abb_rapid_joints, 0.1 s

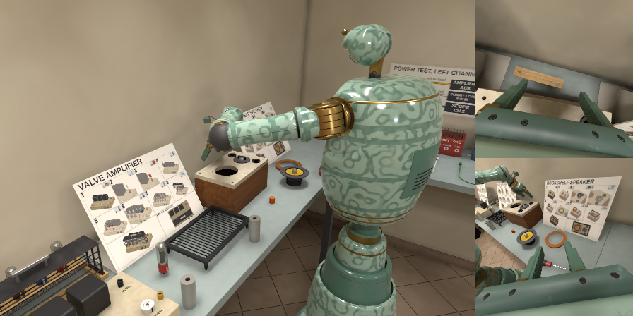R joints -4 50 32 107 -99 97 -87, 409 -382 266, 46 77 -43, 86 -51 2, 40. L joints 79 48 -82 98 76 -91 -79, 587 292 173, 48 17 -86, 34 -94 0, 100. Torso joints 359. Base. Camera -531 1053 735, 71 -58 -40, -63 -78 0
T_ROB_R: MoveAbsJ [-4.3,50.1,32.0,107.3,-99.1,97.0,-86.8], vmax, fine, tool0;
T_ROB_R: g_MoveTo 40.3;
T_ROB_L: MoveAbsJ [78.7,48.3,-81.9,97.9,75.8,-91.2,-79.4], vmax, fine, tool0;
T_ROB_L: g_MoveTo 99.6;
Set_torso [358.8];
Set_base [0.0,0.0,0.0];

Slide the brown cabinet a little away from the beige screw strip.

T_ROB_L: MoveAbsJ [78.3,48.1,-82.0,97.7,75.3,-90.9,-79.1], vmax, fine, tool0;
